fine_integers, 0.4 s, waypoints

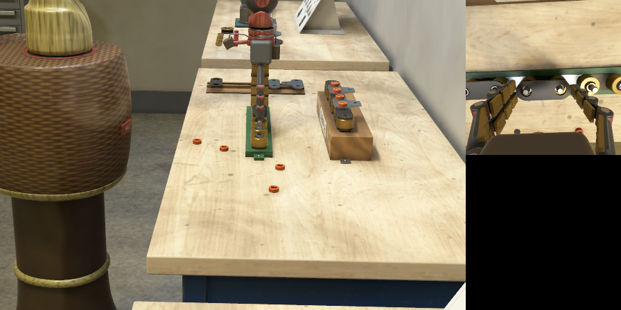R 519 122 68, 1 1 -100, 21 -98 -1, 100. Base. Camera 891 -1743 623, -22 92 -34, 97 23 1
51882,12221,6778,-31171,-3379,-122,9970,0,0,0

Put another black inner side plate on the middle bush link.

51798,12193,5740,-31172,-3386,-131,9179,6,-3,-2
